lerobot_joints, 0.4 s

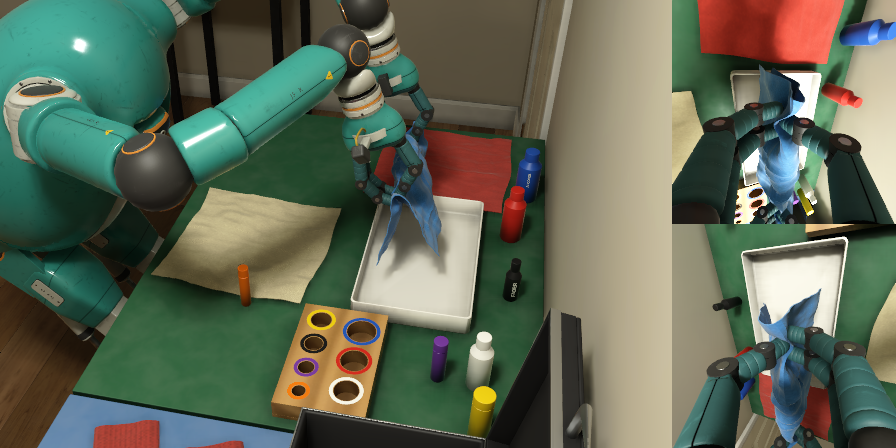R joints 125 68 -68 94 86 -90 -126, 628 -193 165, 35 0 -94, -94 0 -35, 0, tips 0 -3 141, 12 8 144, -12 8 144. L joints 148 37 -96 75 -80 77 68, 625 -29 162, 35 -1 -94, 94 1 35, 0, tips 0 4 142, 12 -9 145, -12 -8 144. Torso joints 299. Base. Camera 738 -1136 847, -17 77 -62, 98 21 0
{"right_j1.pos": 125.2, "right_j2.pos": 68.5, "right_j3.pos": -68.3, "right_j4.pos": 94.2, "right_j5.pos": 85.9, "right_j6.pos": -90.4, "right_j7.pos": -125.9, "right_grip.pos": 0, "right_thumb_x.pos": 0.0, "right_thumb_y.pos": -3.0, "right_thumb_z.pos": 141.4, "right_index_x.pos": 11.5, "right_index_y.pos": 8.3, "right_index_z.pos": 144.1, "right_middle_x.pos": -11.5, "right_middle_y.pos": 8.4, "right_middle_z.pos": 144.4, "left_j1.pos": 147.7, "left_j2.pos": 37.2, "left_j3.pos": -96.2, "left_j4.pos": 75.1, "left_j5.pos": -79.8, "left_j6.pos": 77.0, "left_j7.pos": 68.2, "left_grip.pos": 0, "left_thumb_x.pos": 0.0, "left_thumb_y.pos": 3.8, "left_thumb_z.pos": 142.1, "left_index_x.pos": 11.5, "left_index_y.pos": -8.8, "left_index_z.pos": 144.7, "left_middle_x.pos": -11.5, "left_middle_y.pos": -7.5, "left_middle_z.pos": 144.1, "t1.pos": 299.0, "forward.pos": 0.0, "left.pos": 0.0, "turn_left.pos": 0.0}

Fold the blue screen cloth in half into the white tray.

{"right_j1.pos": 122.4, "right_j2.pos": 69.3, "right_j3.pos": -68.3, "right_j4.pos": 89.6, "right_j5.pos": 81.1, "right_j6.pos": -84.6, "right_j7.pos": -131.2, "right_grip.pos": 0, "right_thumb_x.pos": 0.0, "right_thumb_y.pos": 0.9, "right_thumb_z.pos": 140.1, "right_index_x.pos": 11.5, "right_index_y.pos": -2.1, "right_index_z.pos": 138.6, "right_middle_x.pos": -11.5, "right_middle_y.pos": -2.9, "right_middle_z.pos": 138.8, "left_j1.pos": 145.7, "left_j2.pos": 29.5, "left_j3.pos": -97.1, "left_j4.pos": 63.6, "left_j5.pos": -83.8, "left_j6.pos": 74.1, "left_j7.pos": 65.3, "left_grip.pos": 0, "left_thumb_x.pos": 0.0, "left_thumb_y.pos": -0.8, "left_thumb_z.pos": 140.0, "left_index_x.pos": 11.5, "left_index_y.pos": 2.3, "left_index_z.pos": 139.2, "left_middle_x.pos": -11.5, "left_middle_y.pos": 2.8, "left_middle_z.pos": 138.7, "t1.pos": 299.0, "forward.pos": -0.1, "left.pos": 0.0, "turn_left.pos": 0.0}
